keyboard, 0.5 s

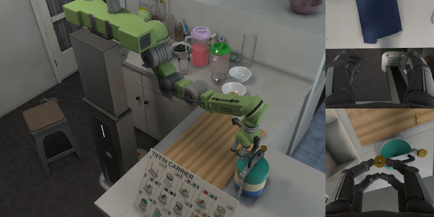R 285 979 818, -1 100 1, 84 0 54, 22, tips 19 -18 147, 18 19 146, -18 7 142, -18 -6 142. L -161 1102 1852, 0 100 0, 75 0 -66, 126, tips 18 74 147, 18 -74 147, -18 -74 147, -18 74 147. Base. Camera 1253, -3 66 75, 100 5 0

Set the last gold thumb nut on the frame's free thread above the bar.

R> d19 f40 s55 e8 x15
